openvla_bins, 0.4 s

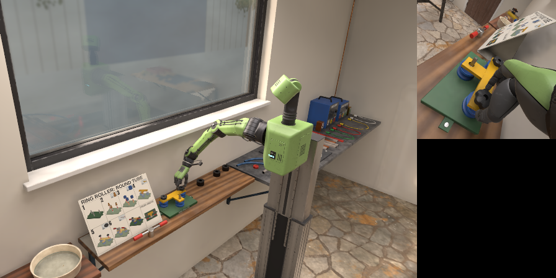R -174 311 2150, -5 92 40, -64 28 -72, 31, tips 15 15 124, 15 79 125, 6 43 74, -10 41 66. Base. Camera 1243, 5 -92 -40

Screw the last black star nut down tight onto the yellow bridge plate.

127 126 128 128 128 127 81 128 128 128 128 128 128 128 128 128 128 128 128 128 128 128
